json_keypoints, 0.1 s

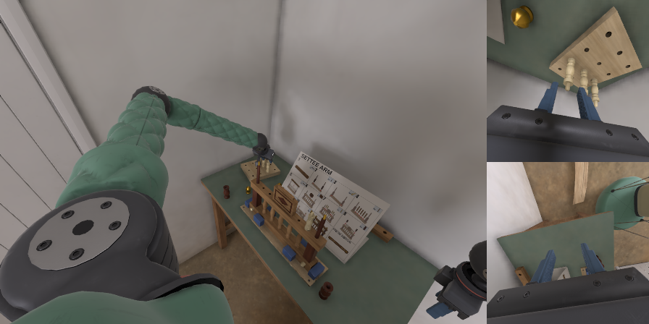R 600 -125 243, 0 0 -100, -99 12 0, 50. L 836 660 135, 52 12 -85, -22 97 0, 38. Base. Camera 121 68 835, 53 59 -62, 74 -67 0
{"right": {"points": [600.0, -125.2, 362.9, 634.9, -129.5, 243.0, 565.8, -121.1, 242.8]}, "left": {"points": [773.7, 645.8, 236.5, 829.2, 688.1, 134.7, 842.1, 632.1, 134.7]}, "base": [0.0, 0.0, 0.000]}

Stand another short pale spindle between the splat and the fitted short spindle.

{"right": {"points": [600.3, -125.1, 362.7, 635.2, -129.4, 242.8, 566.1, -121.0, 242.7]}, "left": {"points": [785.8, 650.0, 216.7, 841.4, 692.4, 115.0, 854.3, 636.3, 114.9]}}
